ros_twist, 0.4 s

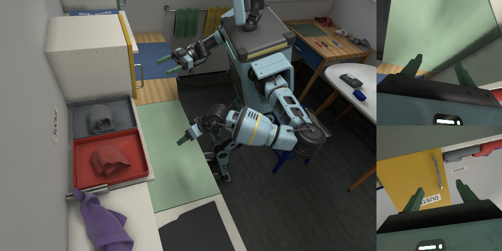R 495 109 408, 90 40 -17, -41 91 1, 80. L 419 402 249, 43 -22 -88, 77 60 23, 80. Base. Camera 575 979 1012, -17 -64 -75, -98 15 10

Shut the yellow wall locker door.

finished: true
